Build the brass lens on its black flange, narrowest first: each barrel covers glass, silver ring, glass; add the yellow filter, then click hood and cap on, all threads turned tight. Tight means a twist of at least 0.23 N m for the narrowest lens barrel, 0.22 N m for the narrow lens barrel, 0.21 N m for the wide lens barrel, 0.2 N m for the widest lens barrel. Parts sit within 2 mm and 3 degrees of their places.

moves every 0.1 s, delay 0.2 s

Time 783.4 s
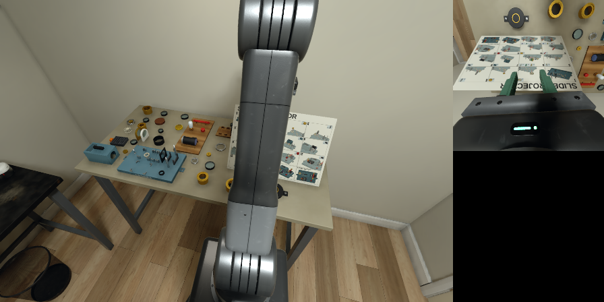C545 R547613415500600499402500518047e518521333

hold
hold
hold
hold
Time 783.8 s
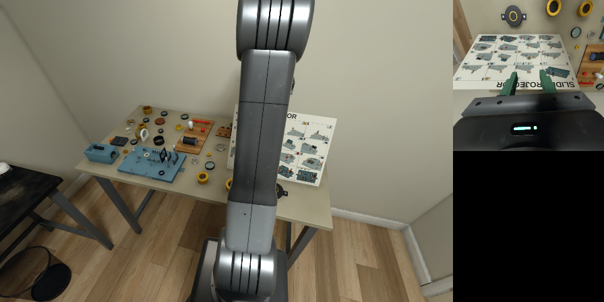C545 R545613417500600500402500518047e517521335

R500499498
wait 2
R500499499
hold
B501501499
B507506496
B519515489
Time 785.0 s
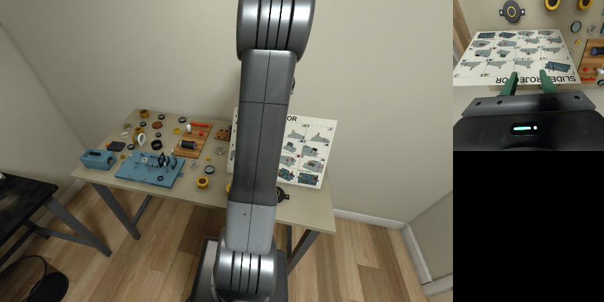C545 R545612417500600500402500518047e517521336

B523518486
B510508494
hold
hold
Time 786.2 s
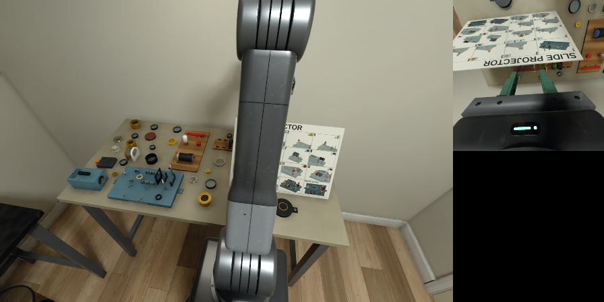C545 R546612417500600500402500518047e517521335

R486510516
R481522524
R478531528
R477535529
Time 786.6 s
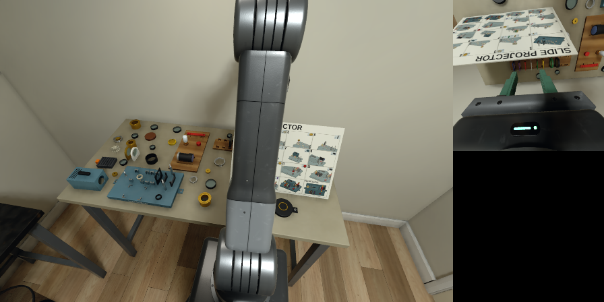C545 R541614423500600500402500518047e516523338

R476535528
R476534528
R477534529
R477535529
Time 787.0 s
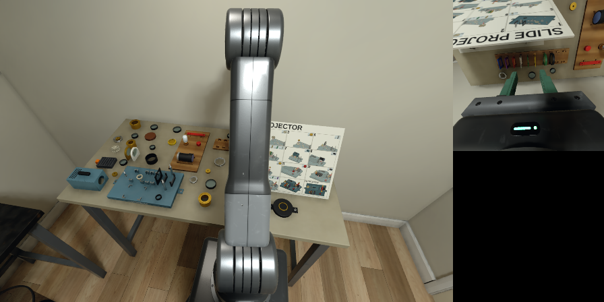C545 R531630436500600499402500518047e513532352

R477535529
R476535529
R477535528
R477534528
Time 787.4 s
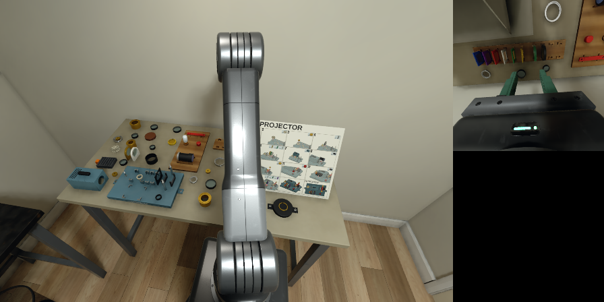C545 R521646449500600499402500518047e508544365

R478534528
R479536526
R482536522
R489530514
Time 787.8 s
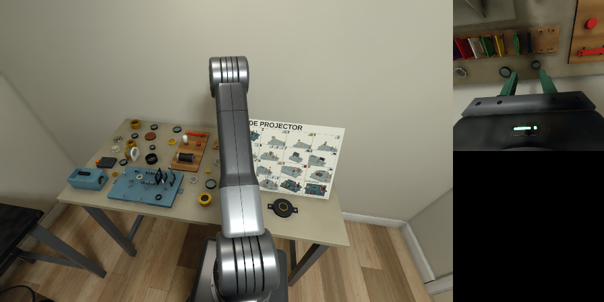C545 R510662462500600499402500518047e502561377

R496521505
R500510500
hold
hold
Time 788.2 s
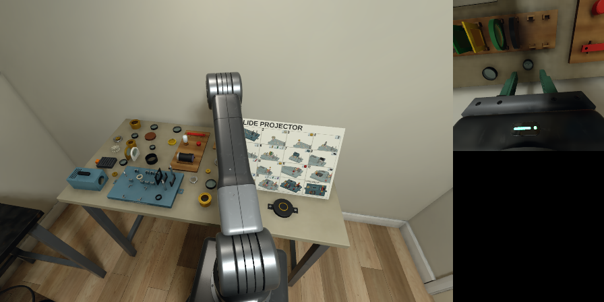C545 R506674467500600500402500518047e499574384

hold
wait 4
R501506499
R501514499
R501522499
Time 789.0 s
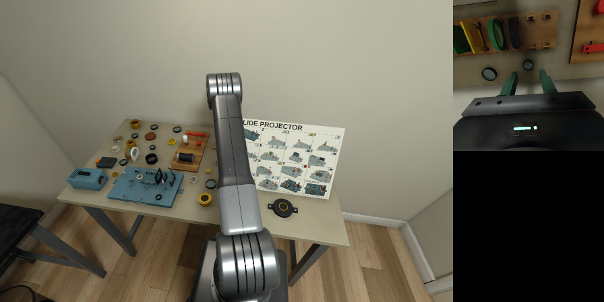C545 R506674468500600500402500518047e499575384

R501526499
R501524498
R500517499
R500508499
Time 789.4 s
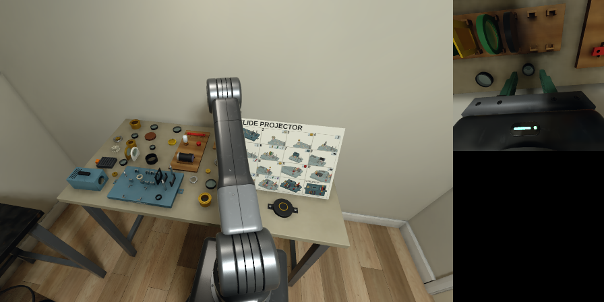C545 R506683467500600500402500518047e499580386

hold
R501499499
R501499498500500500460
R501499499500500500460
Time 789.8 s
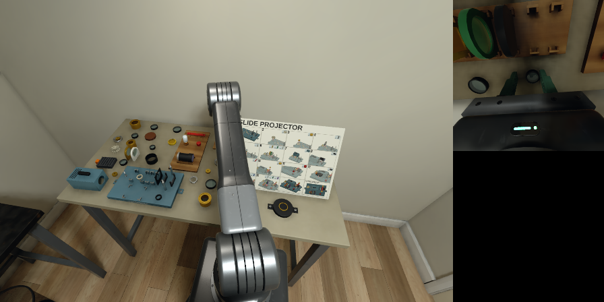C545 R506688467500600500402500518047e499583387

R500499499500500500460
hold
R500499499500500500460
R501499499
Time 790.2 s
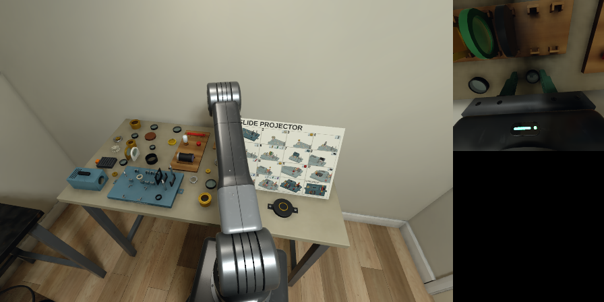C545 R506688467500600500402500518040e499583387

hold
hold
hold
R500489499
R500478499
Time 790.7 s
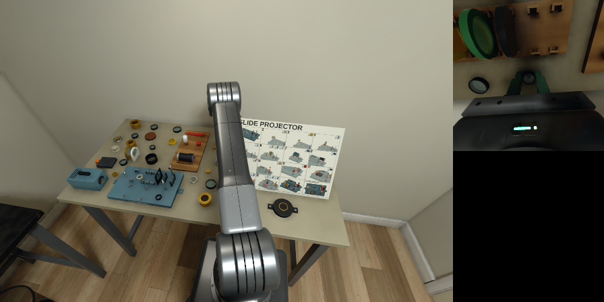C545 R507688467500600500402500518028e499583387

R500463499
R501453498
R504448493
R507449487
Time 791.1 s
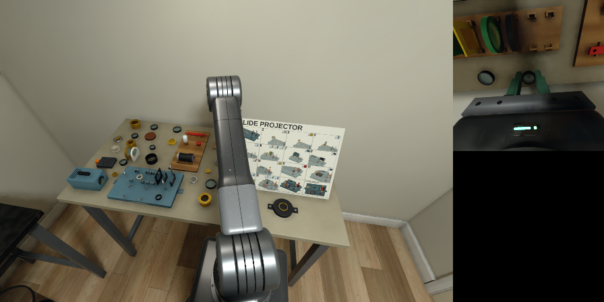C545 R506677467500600500402500518028e499577385

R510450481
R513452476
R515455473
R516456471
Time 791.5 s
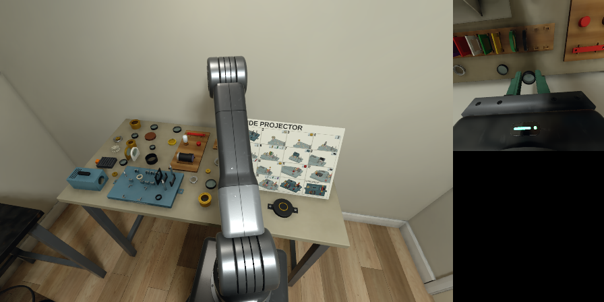C545 R510654461500600500402500518028e501561377

R517457469
R517459468
R517461467
R518462465
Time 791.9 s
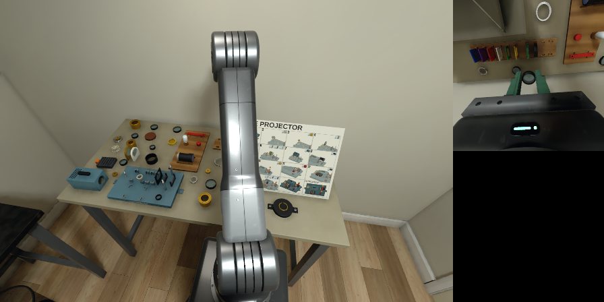C545 R517635448500600500402500518028e505544364

R520466462
R521471459
R522478456
R522486454
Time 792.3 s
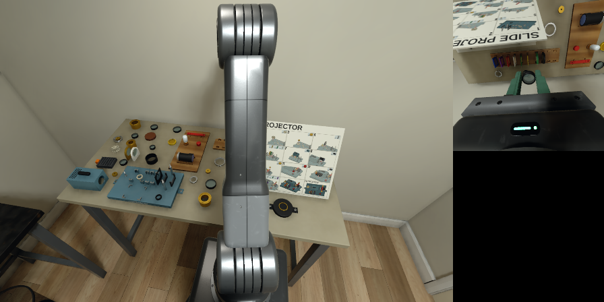C545 R525620433500600500402500518028e509530349

R523497452
R522507452
R521516454
R519522456
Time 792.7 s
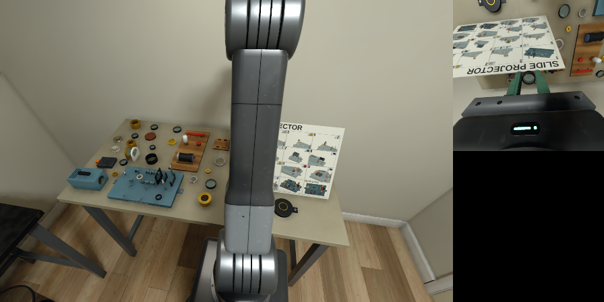C545 R535616412500600500402500518028e513520332

R518526457
R517529458
R517531459
R516532460
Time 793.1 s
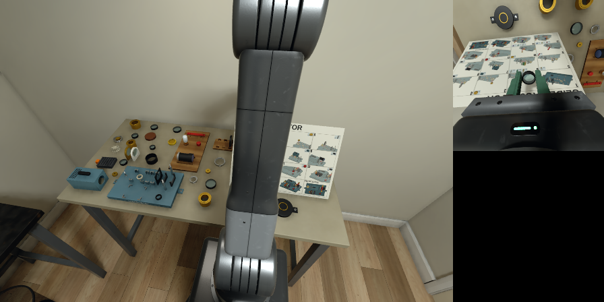C545 R543626393500600500402500518028e515516322

R516533461
R515534463
R514536464
R514538466
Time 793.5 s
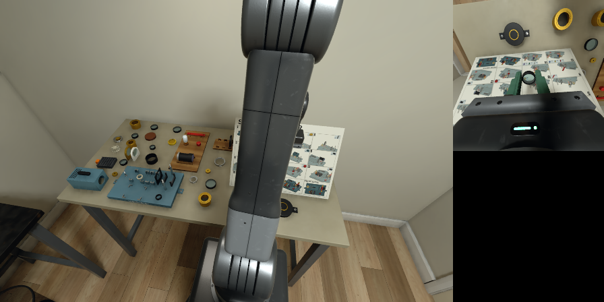C545 R550641376500600500402500518028e519515320

R513541468
R511542471
R508541477
R506539484
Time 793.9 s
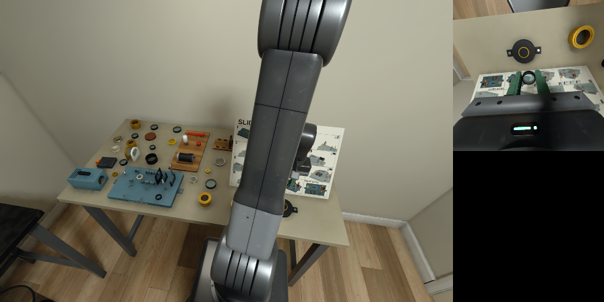C545 R556659361500600500402500518028e525518327

R503531492
R500522497
R499512499
hold
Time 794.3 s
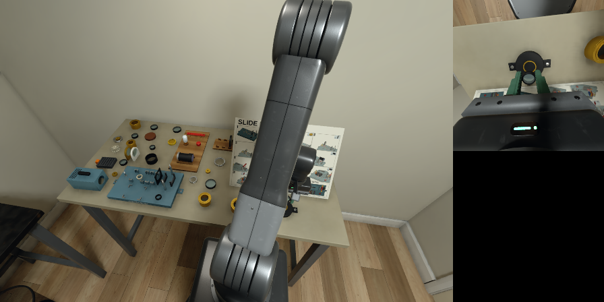C545 R558675355500600499402500518028e534527340

hold
hold
hold
hold
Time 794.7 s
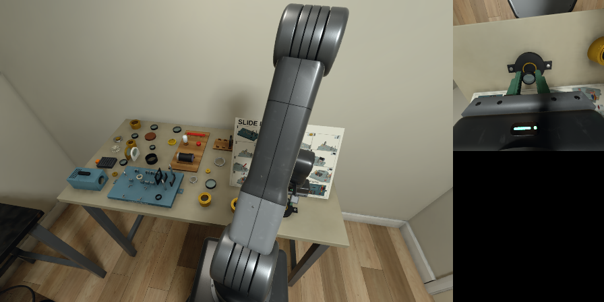C545 R558677355500600500402500518028e535529344

hold
R498505497
R497511495
R498514496
R499514498
R499511499
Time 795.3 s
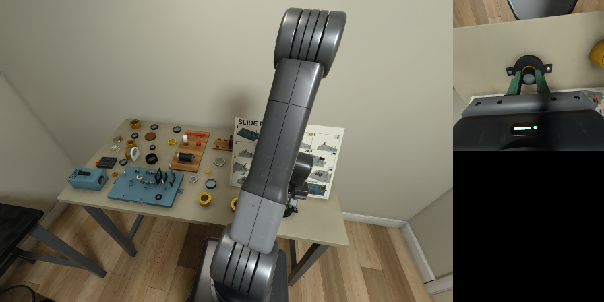C545 R558680354500600500402500518028e536531346

R499506499
R500503499
hold
hold
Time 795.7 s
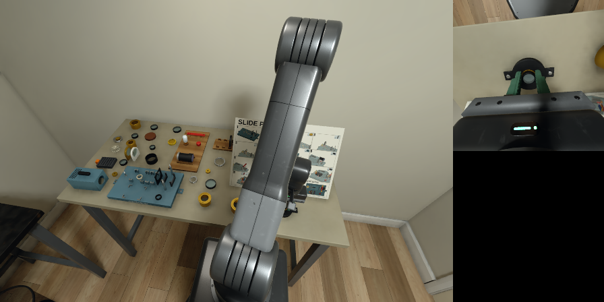C545 R557685354500600500402500518028e538535350

R500500499500500500515
hold
hold
hold
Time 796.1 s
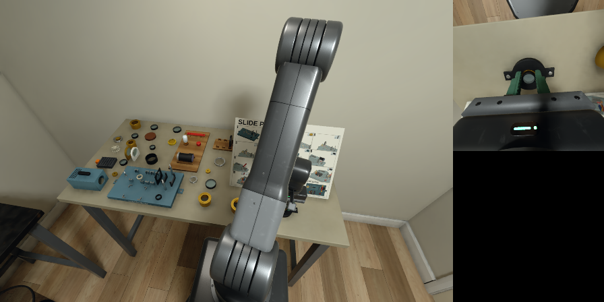C545 R557685354500600500402500518028e538535351

hold
R499499500
hold
hold
hold
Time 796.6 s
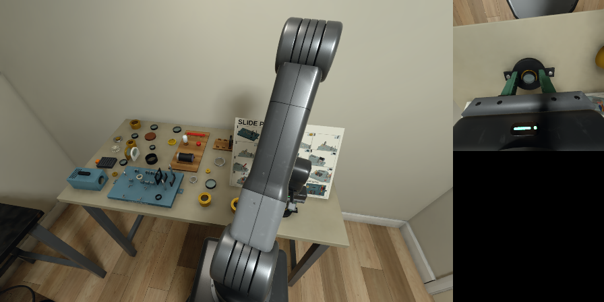C545 R557685354500600500402500518043e538536351

R499491499500502500500
R498481499500505500500
R493473501500507500500
R486470505500509500510
R475474509500510500500
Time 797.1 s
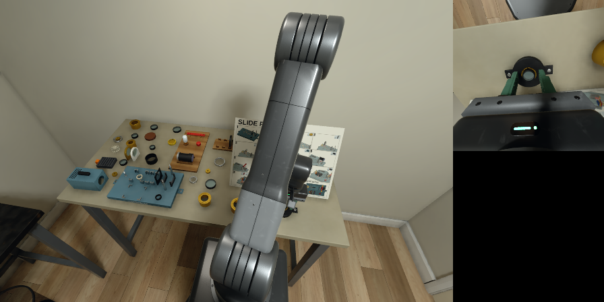C545 R557681354500600500402500521043e536532347

R465481513500509500500
R457486516500509500500
R453490518500510500500
R452492519500510501500
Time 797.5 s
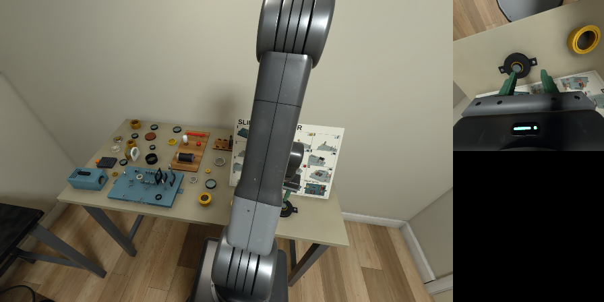C545 R547670358500600500406500535053e524524338

R451492519500510501500
R451491519500510501500
R451491519501509501500
R452492519501510501500
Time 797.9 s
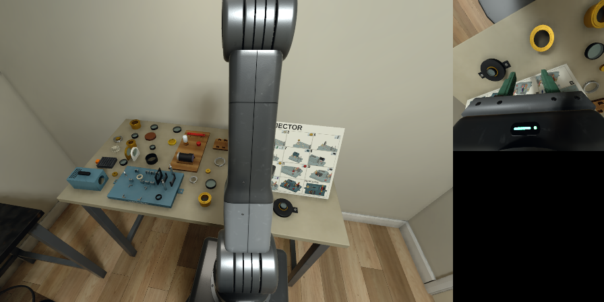C545 R526666367501600499413501549053e510521335

R452492519500510501500
R452492519500509501500
R452492519500509501500
R452492519500510501500
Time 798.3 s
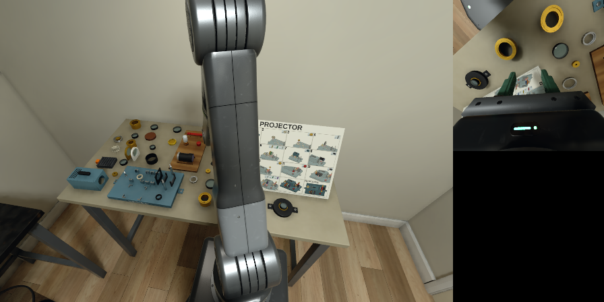C545 R505662376501600500421501562053e499521333

R452492520500510501500
R452492520500510501500
R454494518500510501500
R461501515501510501500
